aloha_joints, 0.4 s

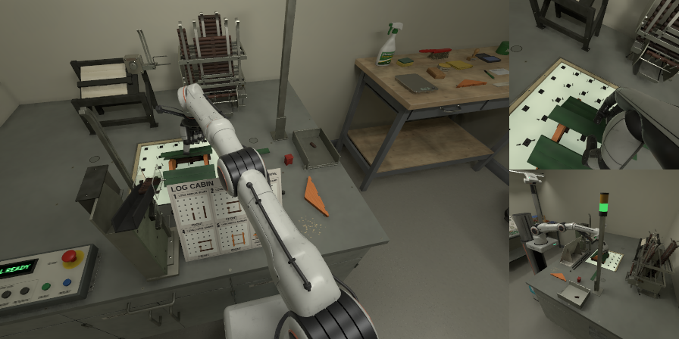R joints -15 74 25 -15 75 -1, 832 274 924, -36 21 -91, 93 -1 -37, 15, tips 24 41 155, 25 90 156, 9 64 89, -14 61 79, -31 59 72. Torso joints 575. Base. Head -12 47. Camera 21 141 1641, 67 -14 -73, -21 -98 0
[-0.263, 1.283, 0.431, -0.269, 1.311, -0.020, 0.11, 0.024, 0.041, 0.155, 0.025, 0.090, 0.156, 0.009, 0.064, 0.089, -0.014, 0.061, 0.079, -0.031, 0.059, 0.072, 0.575, 0.000, 0.000, 0.000, -0.208, 0.821]

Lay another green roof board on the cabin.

[-0.258, 1.303, 0.446, -0.238, 1.276, -0.002, 0.00, 0.025, 0.048, 0.151, 0.025, 0.085, 0.155, 0.009, 0.064, 0.089, -0.014, 0.061, 0.079, -0.031, 0.059, 0.072, 0.575, 0.000, 0.000, 0.000, -0.205, 0.819]
